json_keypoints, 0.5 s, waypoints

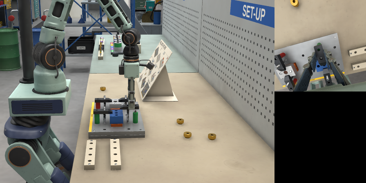R 366 -23 119, 1 0 -100, -2 -100 0, 27. Base. Camera 254 -1526 630, 9 95 -29, 100 -9 1
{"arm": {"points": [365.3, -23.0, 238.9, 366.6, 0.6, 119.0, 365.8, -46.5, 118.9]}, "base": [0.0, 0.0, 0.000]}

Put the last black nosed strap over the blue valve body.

{"arm": {"points": [364.9, -22.8, 227.7, 366.0, -4.5, 107.7, 365.5, -40.9, 107.7]}, "base": [-0.1, -0.1, 0.000]}
